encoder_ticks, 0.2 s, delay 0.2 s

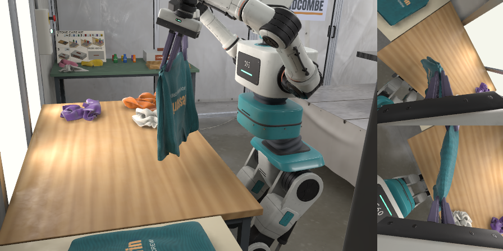R joints 134 14 -97 76 -45 105 5, 392 -37 386, -6 2 -100, 87 -49 -6, 7. L joints 134 34 -99 86 -62 92 114, 492 140 387, 27 -15 -95, 83 -46 31, 7. Torso joints 321. Base. Camera 730 1274 606, -25 -91 -34, -96 26 3
3577,2206,948,2912,1533,3238,2104,7,3568,2435,924,3023,1339,3096,3348,7,321,0,0,2048

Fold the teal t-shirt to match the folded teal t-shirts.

3585,2177,924,2896,1609,3188,2248,5,3524,2477,953,3004,1331,3074,3161,5,320,0,0,2048
